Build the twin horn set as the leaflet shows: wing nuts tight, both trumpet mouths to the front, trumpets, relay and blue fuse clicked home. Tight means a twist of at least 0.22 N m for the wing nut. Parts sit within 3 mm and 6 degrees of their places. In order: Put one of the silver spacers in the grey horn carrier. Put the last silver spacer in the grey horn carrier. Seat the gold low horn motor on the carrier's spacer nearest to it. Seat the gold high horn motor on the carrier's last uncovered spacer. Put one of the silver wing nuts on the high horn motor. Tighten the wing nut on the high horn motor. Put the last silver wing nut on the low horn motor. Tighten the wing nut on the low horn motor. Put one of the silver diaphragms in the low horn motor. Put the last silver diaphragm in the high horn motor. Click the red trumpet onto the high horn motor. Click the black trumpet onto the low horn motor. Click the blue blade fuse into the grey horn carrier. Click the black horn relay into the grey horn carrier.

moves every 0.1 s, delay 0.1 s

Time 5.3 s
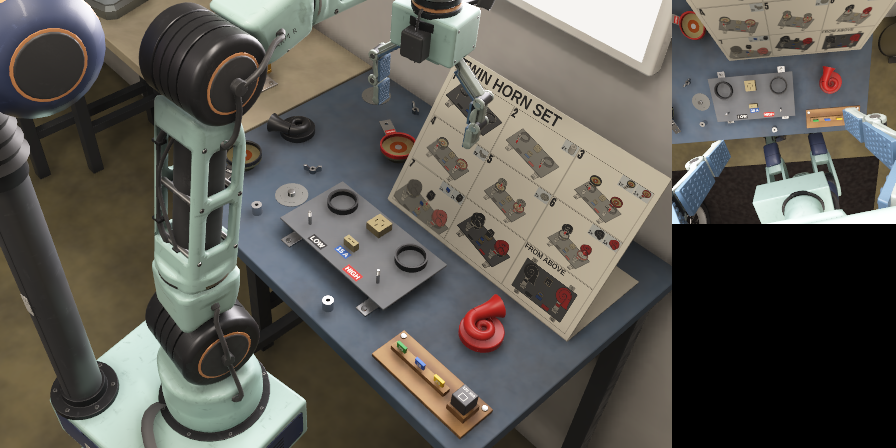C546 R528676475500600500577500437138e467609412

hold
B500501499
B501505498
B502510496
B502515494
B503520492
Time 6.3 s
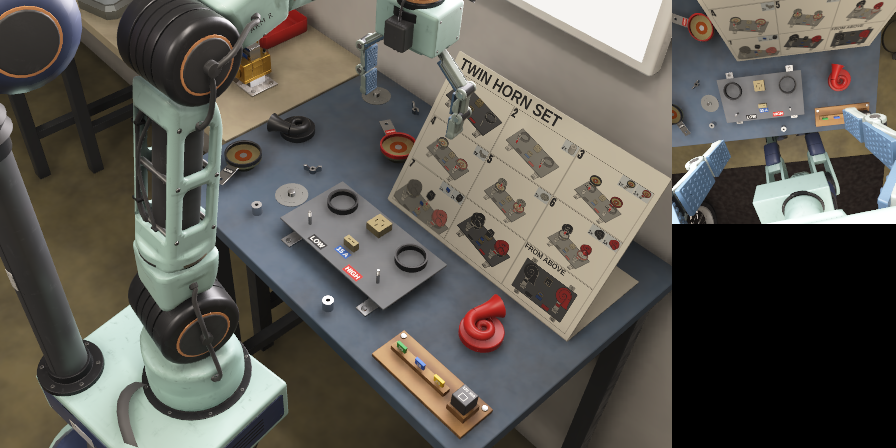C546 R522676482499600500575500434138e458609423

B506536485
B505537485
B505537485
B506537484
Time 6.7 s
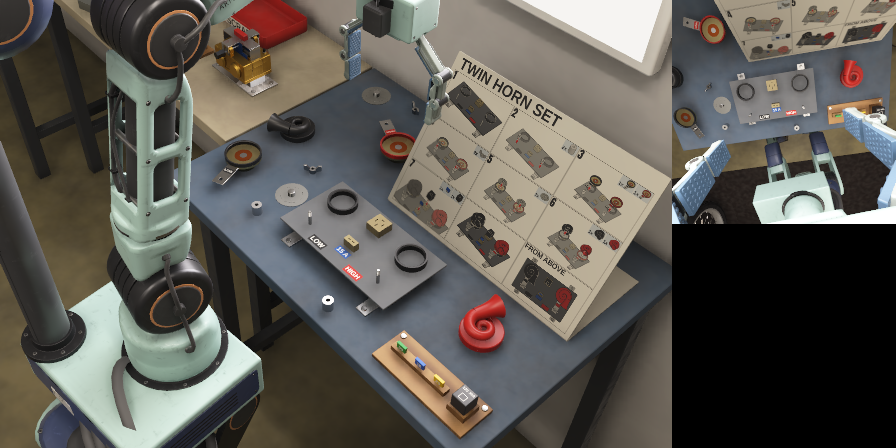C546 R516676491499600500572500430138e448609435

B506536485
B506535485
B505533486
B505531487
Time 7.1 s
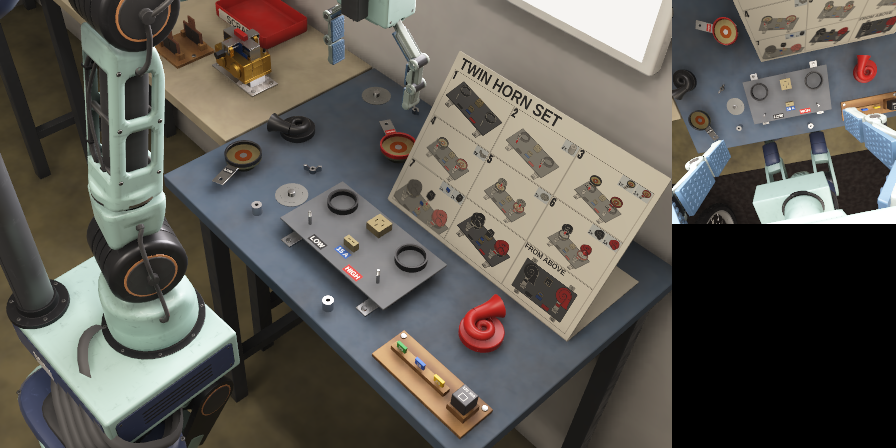C546 R510676500499600500569500427138e440609447

B504528489
B504524490
B503519492
B502515493
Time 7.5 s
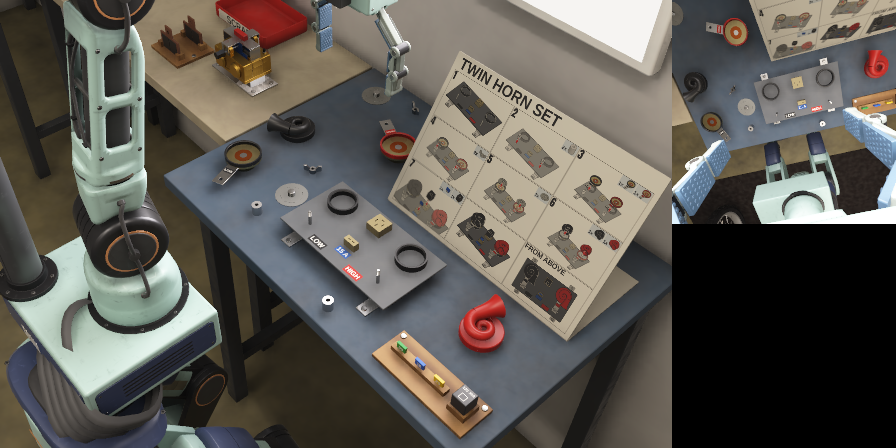C546 R505676507500600500566500425138e434609455

B502510495
B501505498
hold
hold
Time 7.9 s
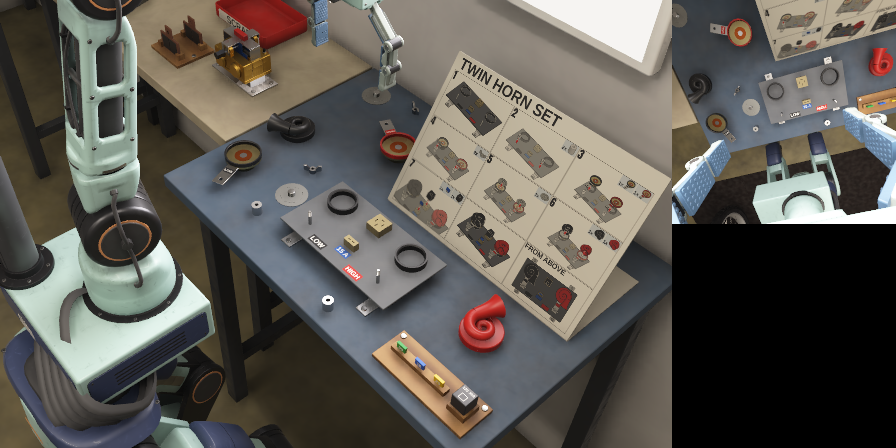C546 R504676509499600500565500424138e433609458

hold
hold
hold
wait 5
Re497500504
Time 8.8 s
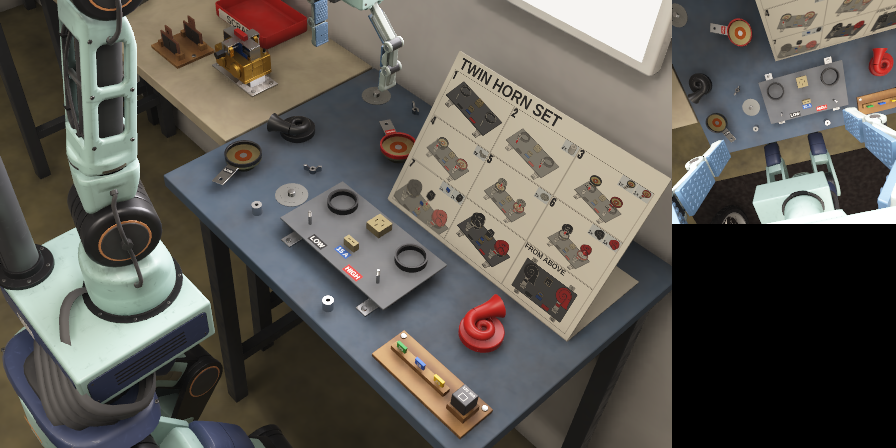C546 R504676509499600500565500424138e433609458

hold
hold
hold
hold
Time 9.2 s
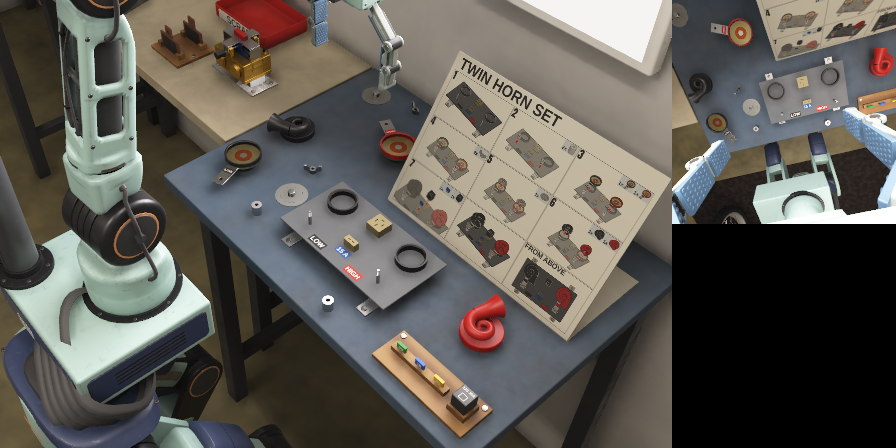C546 R504676509499600500565500424138e432609459

Re497500504
hold
R499500501500500500460
R499507494500500500460
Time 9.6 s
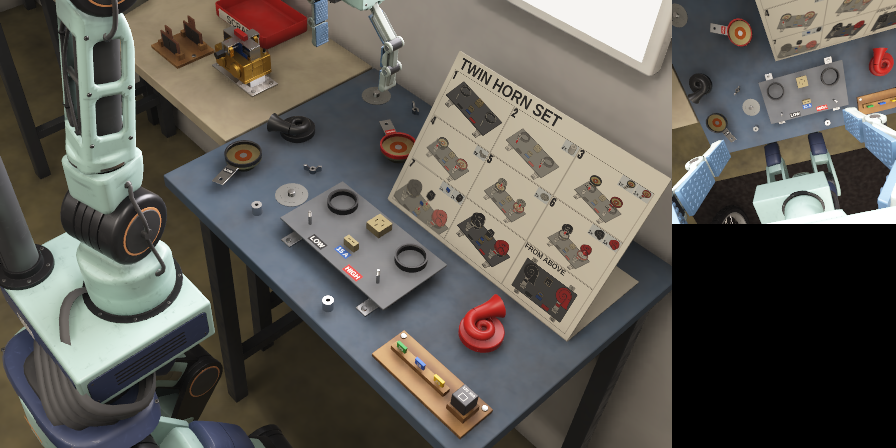C546 R504676509500600500565500424138e431609460

R498518485500501500460
R495529476500503500460
R494537469500504500460
R493544463500505500460
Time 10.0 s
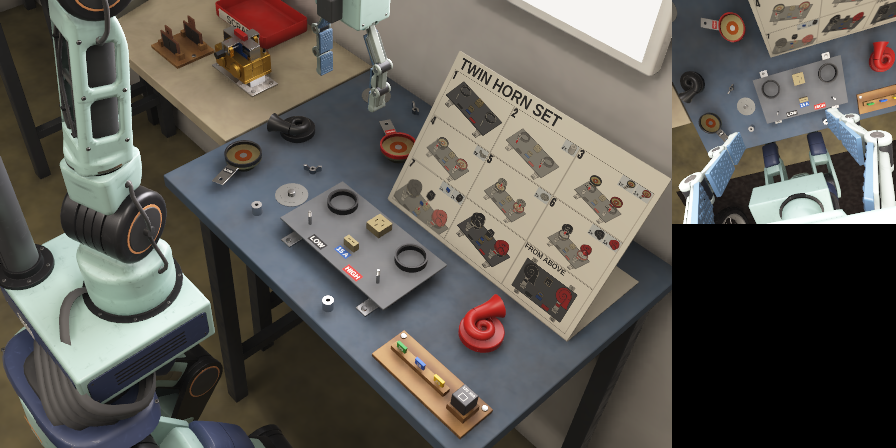C546 R502686501499600499563500422092e428608453

R493546462500506500460e492500476
R492546462500507500474e495500477
R492546463500506500500
R493547462500506499500
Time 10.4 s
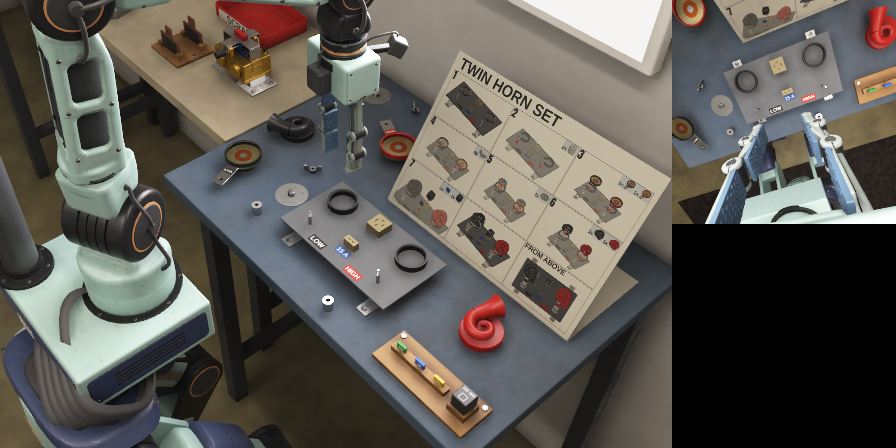C546 R499706485499600500556501417044e426608445

R493549462500506499500
R493549465500507500500
R493551468499507500500
R495549475499505500500
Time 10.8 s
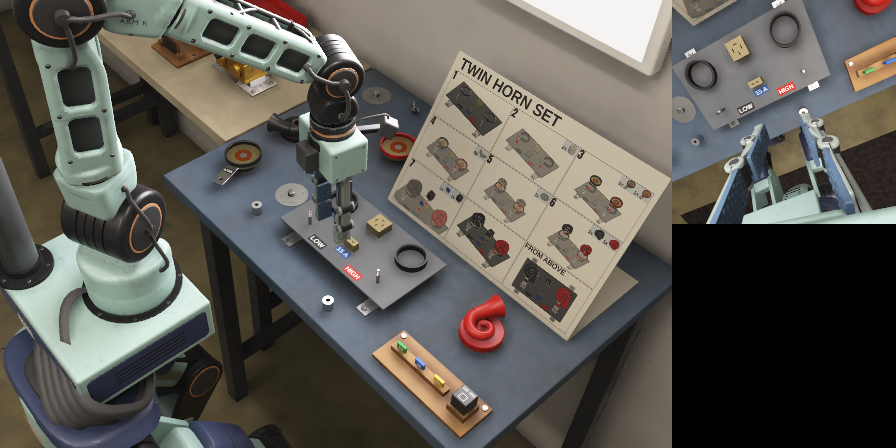C546 R496727469499600501548501412044e428608448

R496548480500504499500
R498539487499503499500
R499529493
R500516498
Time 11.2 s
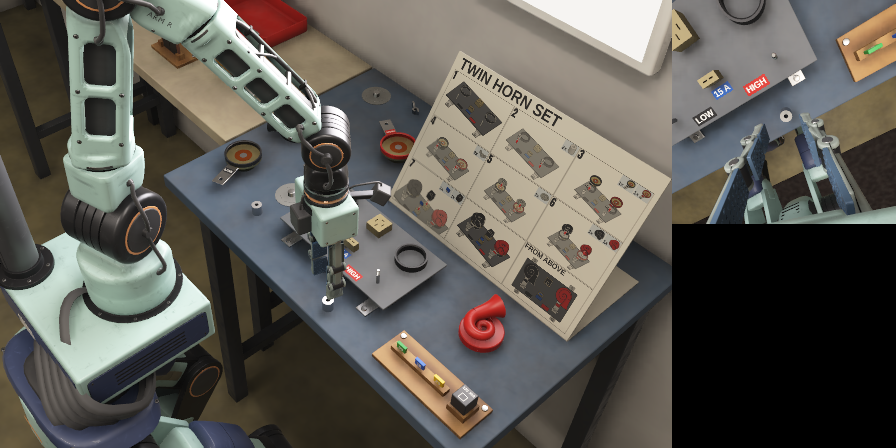C546 R494746462500600500543500410044e438610462

R501506499
hold
hold
R500508502
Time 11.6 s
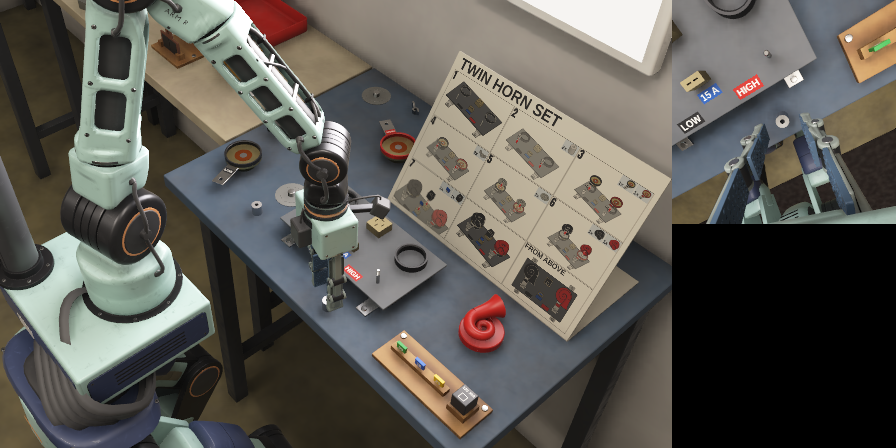C546 R494749461500600500543500410044e439610464

R501516502
R501519501
R500515500
R500509500
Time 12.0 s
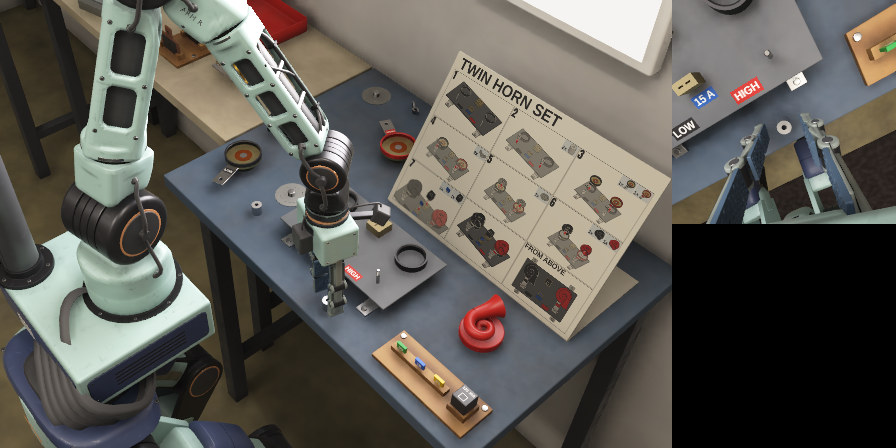C546 R495755462500600500543500410044e446613469

hold
hold
R500499500501500500463
hold
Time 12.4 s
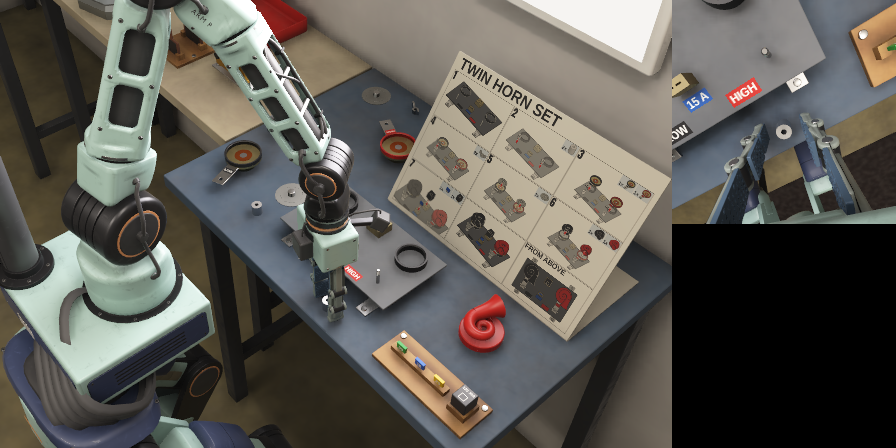C546 R495756462500600500543500410044e446613470

R500500500500500500500
hold
hold
hold
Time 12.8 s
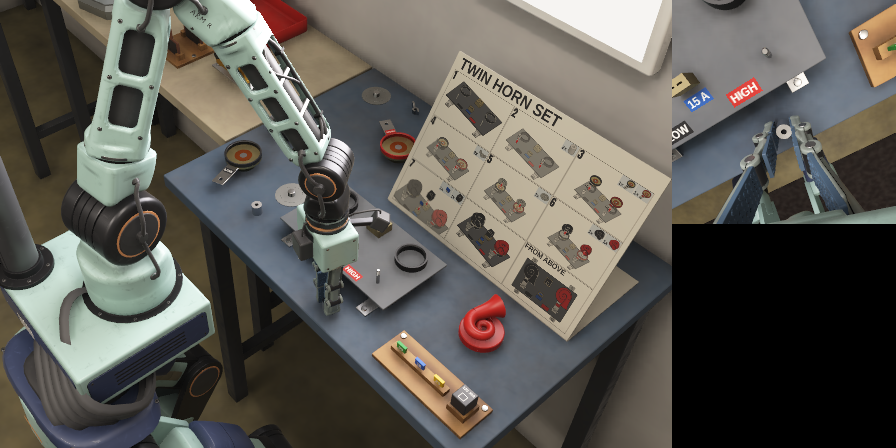C546 R495756462500600500543500410018e446613470

hold
hold
hold
hold
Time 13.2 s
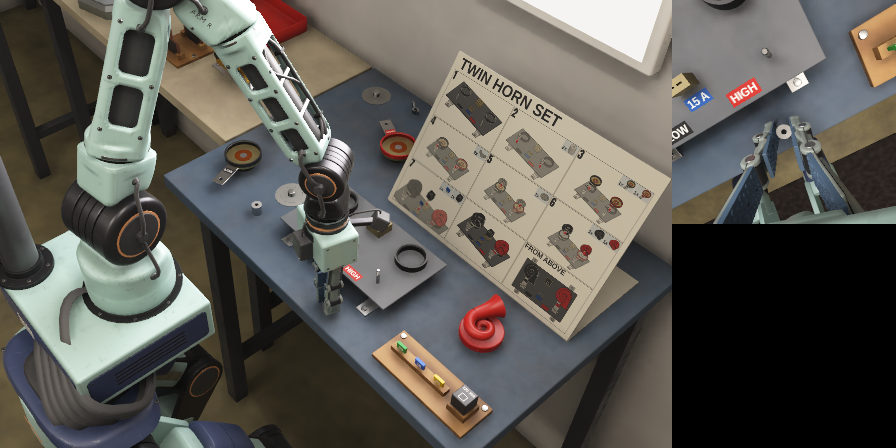C546 R495756462500600500543500410017e446613470

R500489501
R501477501
R503465502
R508460503
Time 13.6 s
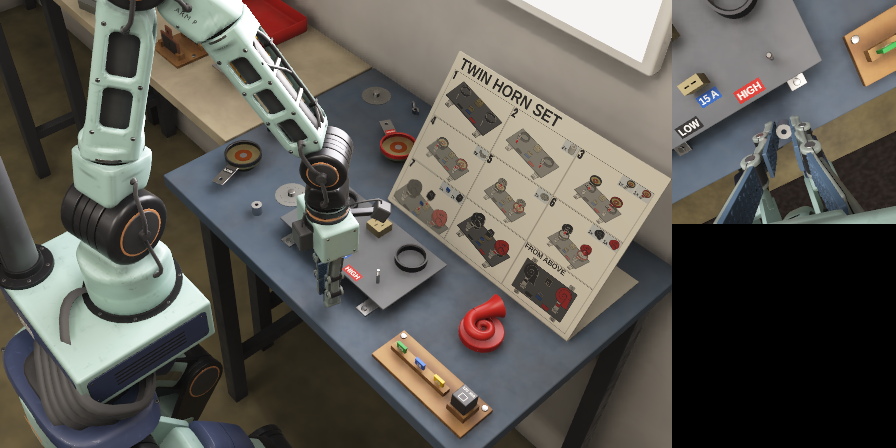C546 R495748462500600500543500410017e438610463

R521461507
R532469511
R537486514
R536500513
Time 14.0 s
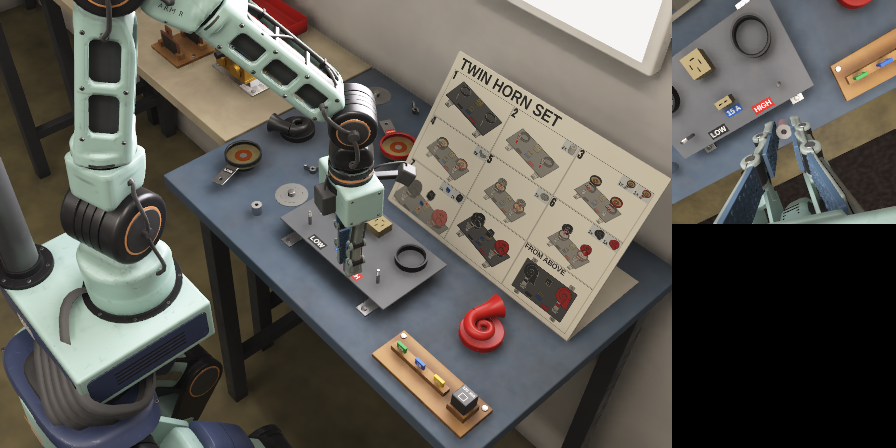C546 R507735466500600500543500410017e438610464

R526510509e523511530
R515513505
R506508502
hold
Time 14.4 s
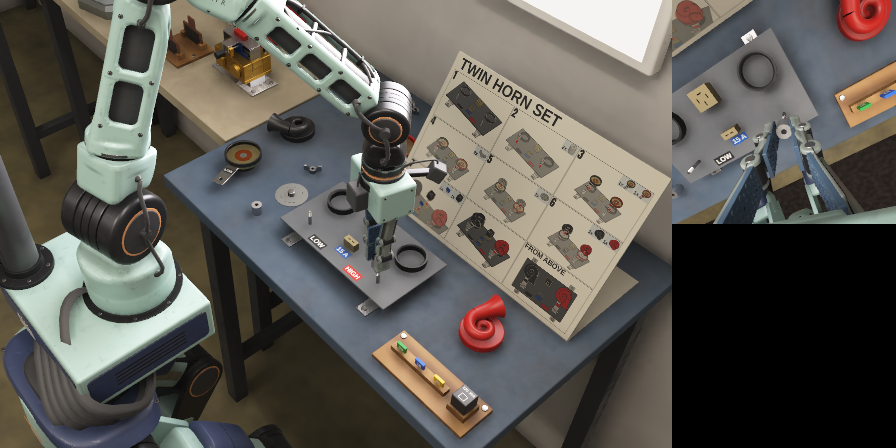C546 R515739469500600500543500410017e446614473

R500500500
hold
hold
R500502500
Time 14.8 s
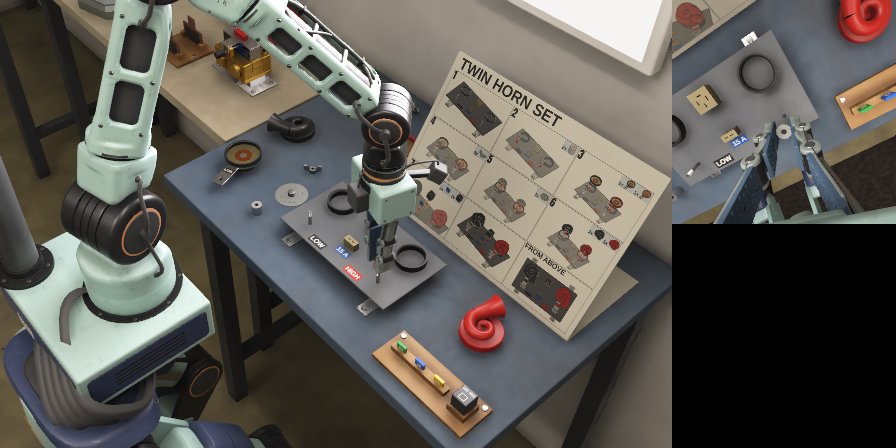C546 R515739469500600500543500410017e446614473

R500504500
R500505500
R500505500
R500505500
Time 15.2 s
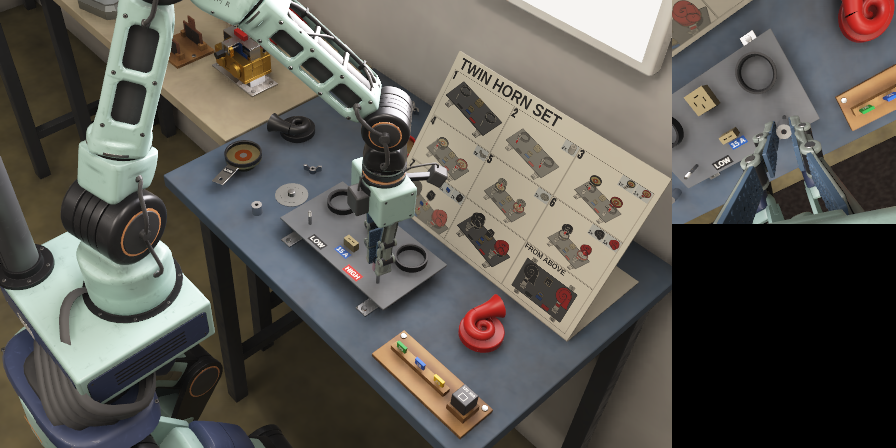C546 R515741469500600500543500410017e448615474

R500505500
R500505500
R500505500
R500505500
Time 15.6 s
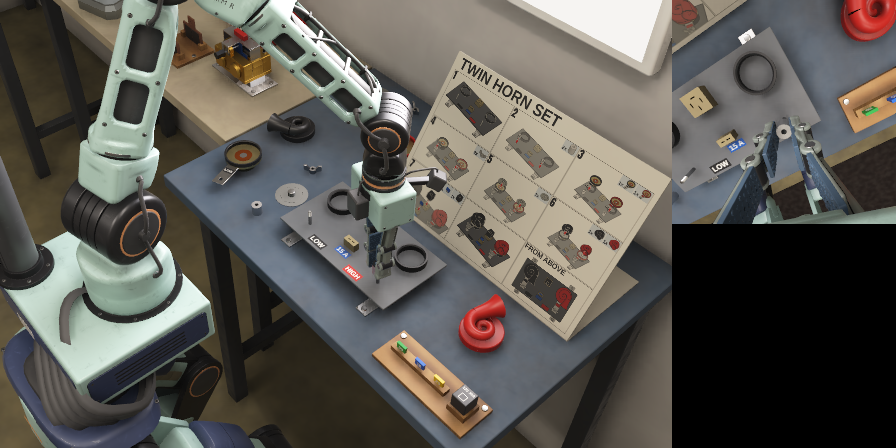C546 R515743469500600500543500410017e449615475

R500505500
R500505500
R500500500
hold
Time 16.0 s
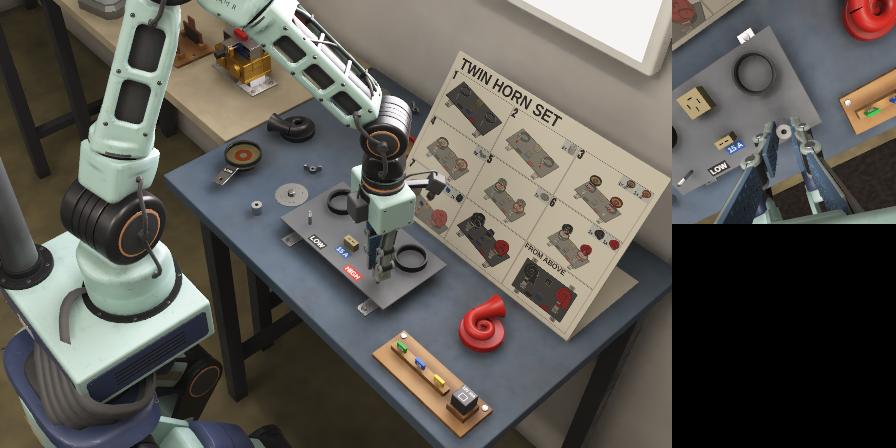C546 R515744469500600500543500410017e449616475

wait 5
R500500500
R501501500
hold
hold
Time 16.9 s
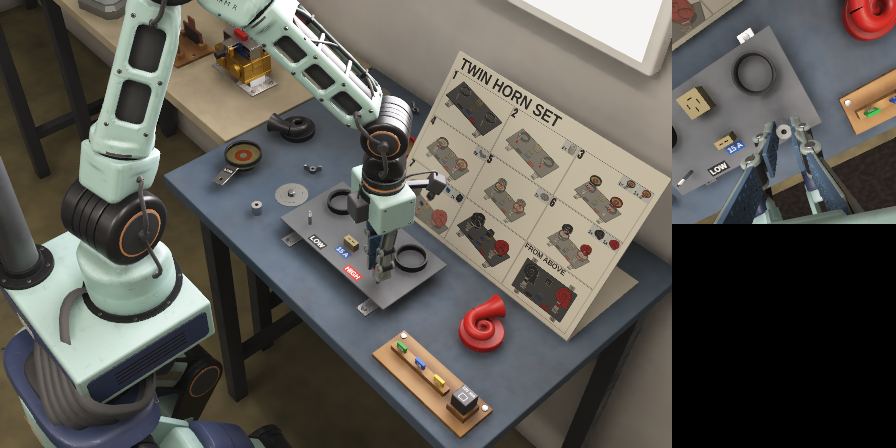C546 R515744469500600500543500410017e450616476

hold
hold
R501502500
R500504499
R500505499
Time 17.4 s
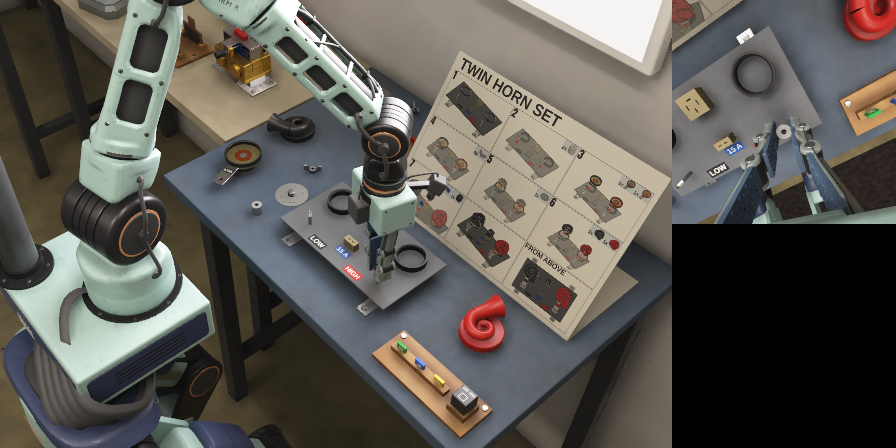C546 R515745469500600500543500410017e451616476

R500506500
R500506500
R500505500
R500505500
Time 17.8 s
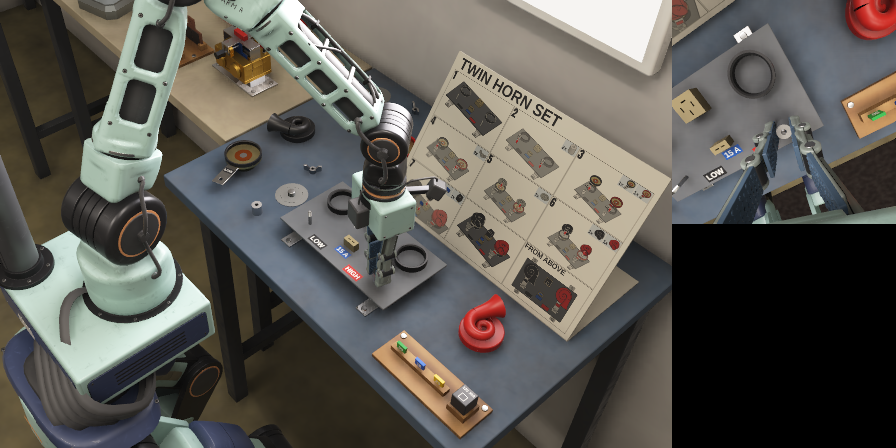C546 R515748469500600500543500410017e452617477

R500506500
R500506500
R500505500
R500500500
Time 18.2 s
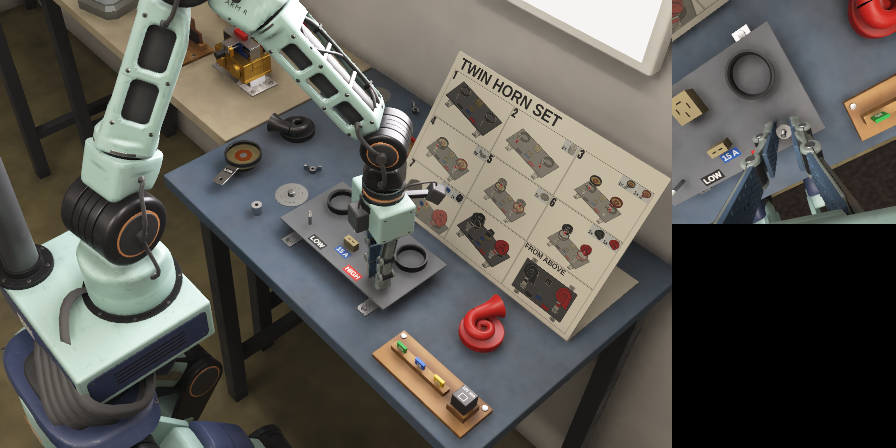C546 R515749469500600500543500410017e453618477

hold
hold
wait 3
R500500500500500500519
hold
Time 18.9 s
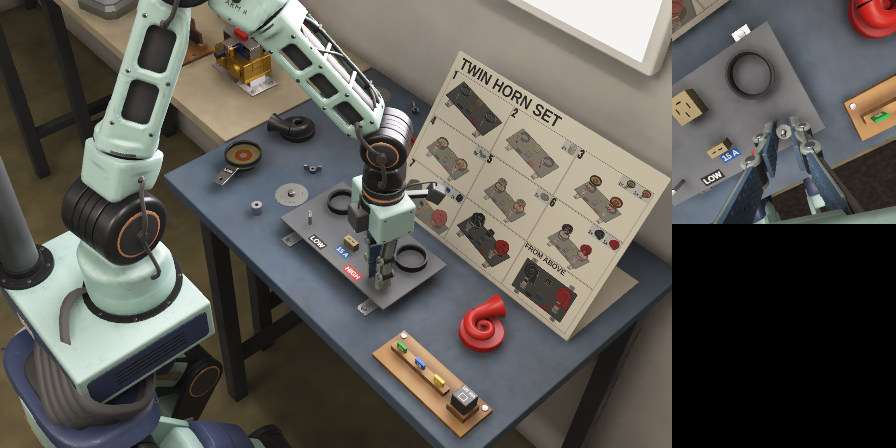C546 R515749469500600500543500410017e453617477

hold
hold
hold
hold
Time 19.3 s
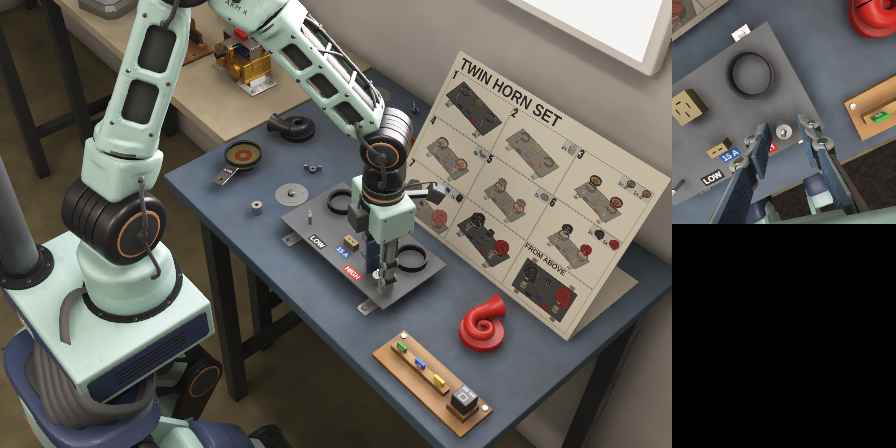C546 R515749469500600500543500410037e453617477

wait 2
R500487500
R498474502500500500508
R486470512
R473474524
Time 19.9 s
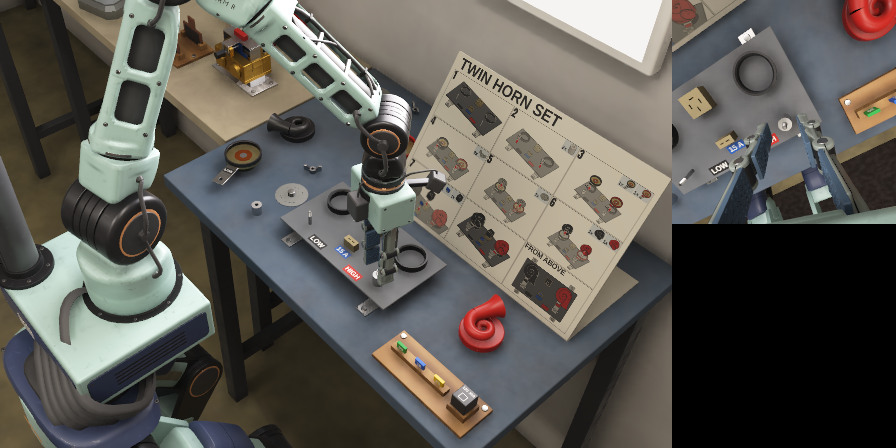C546 R513740471500600500543500410044e445614473

R462483533
R457492538
R455497541
R455498541
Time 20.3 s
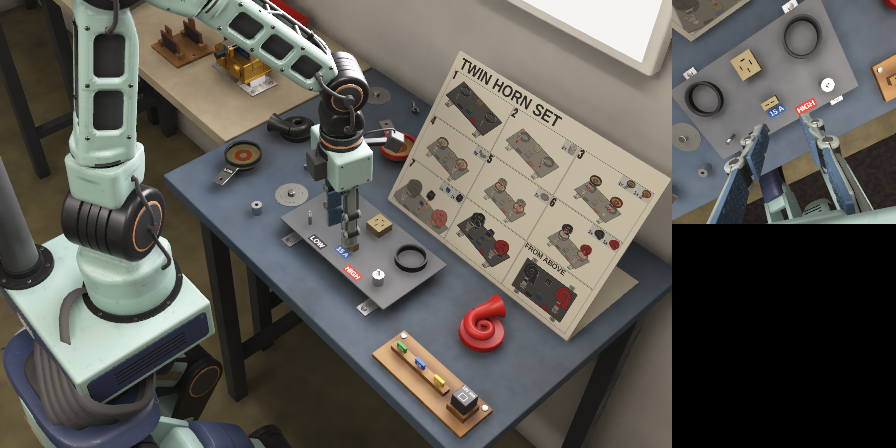C546 R495735487501600500543499410045e432609462

R455500541500500501500
R454502541
R454506541
R456511539
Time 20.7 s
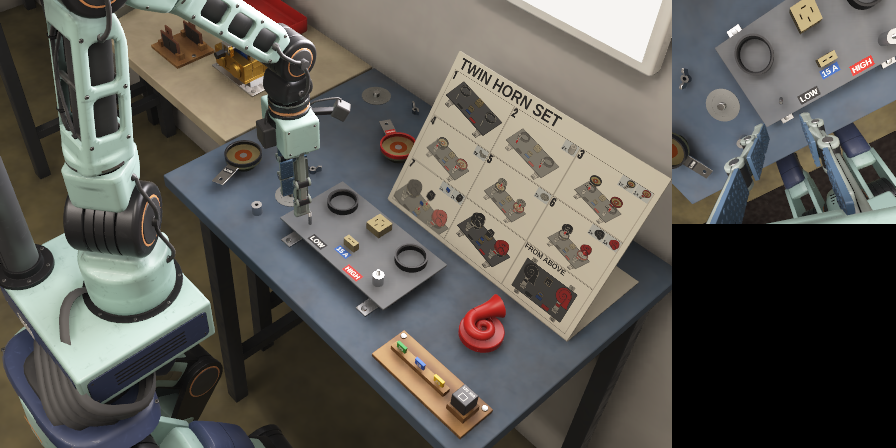C546 R476736504501600499543498410045e428608458

R461519535
R469524529
R482524517
R492521507500500501500
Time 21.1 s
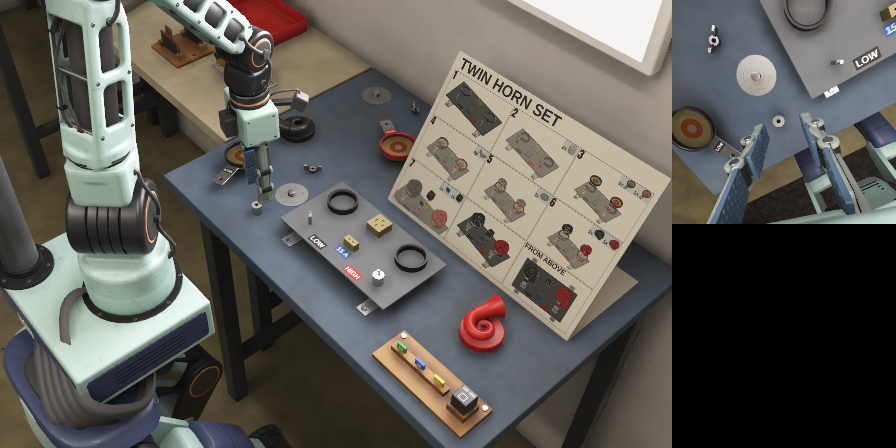C546 R462745516501600499543498410045e427610469

R498513502e498504517
hold
hold
hold
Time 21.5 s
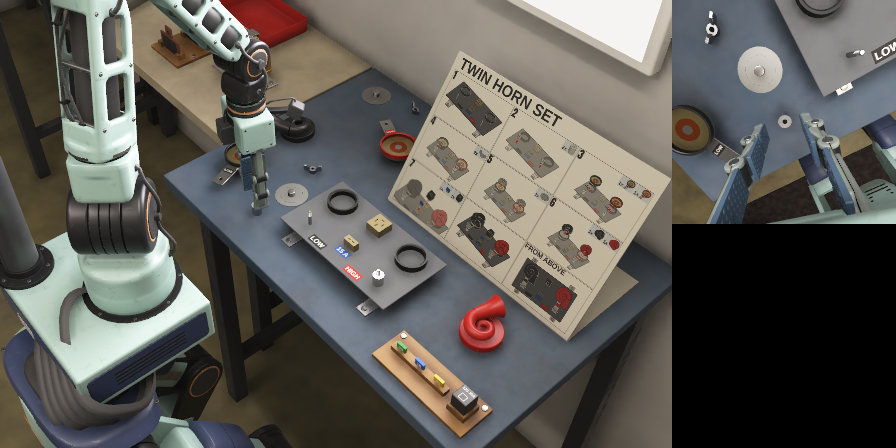C546 R462748517500600498543498410045e426611474

R501509499
R501517499
R501519499
R501515500
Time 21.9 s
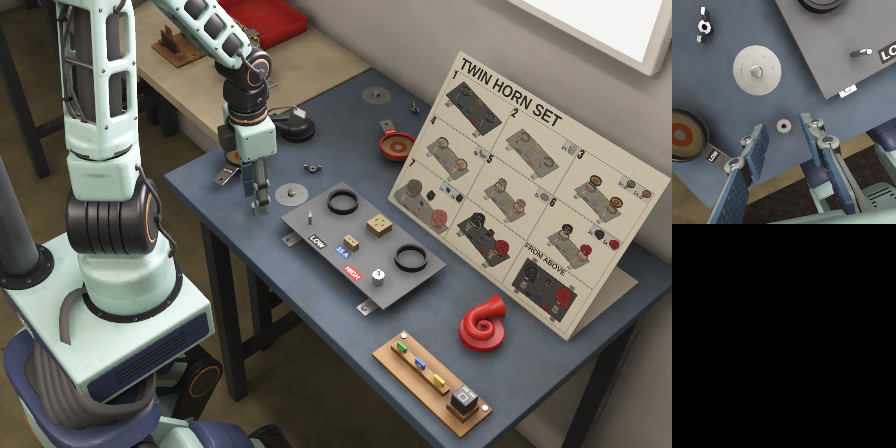C546 R462754516500600498543498410045e427613479

R500509500
hold
hold
R500500500500500500463
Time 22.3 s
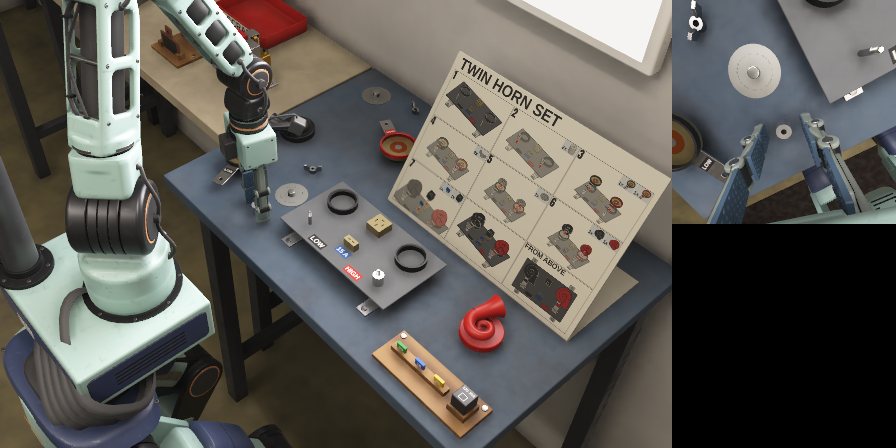C546 R462756516500600499543499410045e428613482

hold
hold
hold
hold
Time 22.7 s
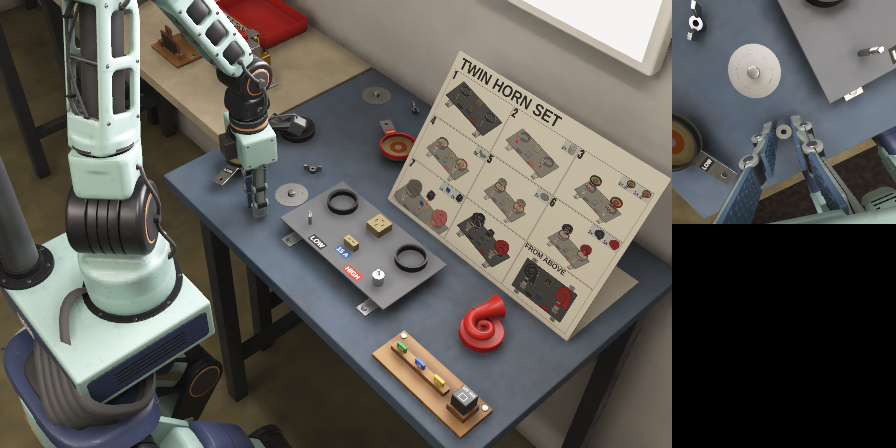C546 R462756516500600498543499410018e428613482

hold
hold
hold
hold
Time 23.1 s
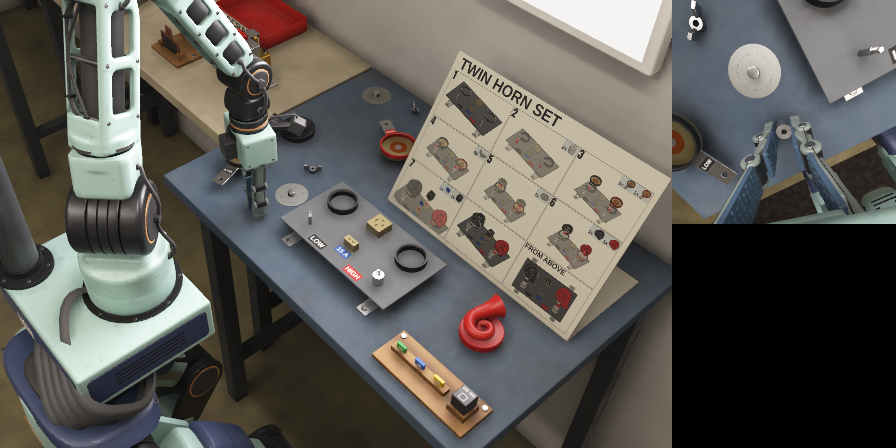C546 R462756516500600498543499410017e428613482

hold
R501487500500498500500
R502474499500495500500
R506462496500489500500
R514456492500482501500
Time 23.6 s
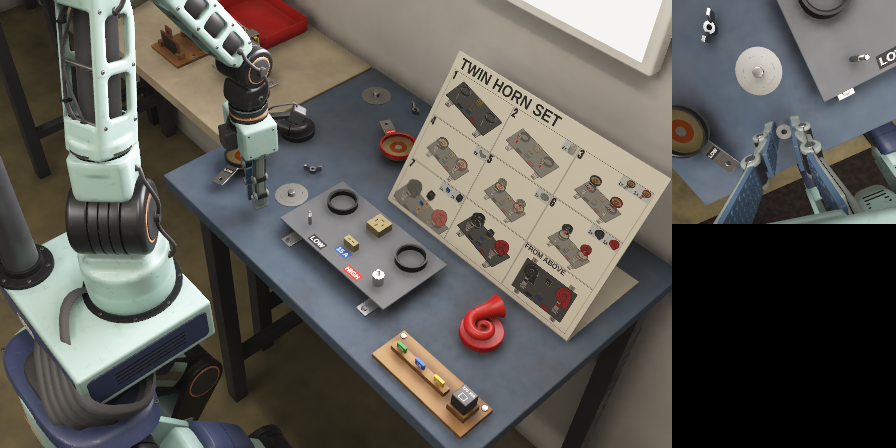C546 R463747516500600499551499414017e427610471

R528462483500478501500
R540475477500477500500
R544490475499478500500
R540502477499482500500
